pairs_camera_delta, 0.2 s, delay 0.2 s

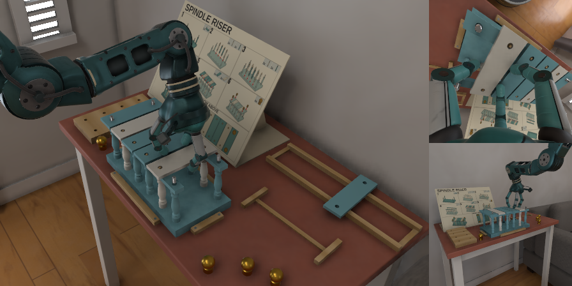R -74 12 974, -15 65 74, -59 -66 46, 57, tips 0 -51 153, 25 15 153, -26 15 153. Base. Camera 763, 1 -78 -62

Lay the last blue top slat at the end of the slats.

position x=+5 y=-14 z=-18 grip=-1 thumb thumb_x=+0 thumb_y=+1 thumb_z=+0 index index_x=-1 index_y=+0 index_z=-1 middle middle_x=+0 middle_y=+0 middle_z=+0 | base forward=+0 left=+0 turn_left=+0.0
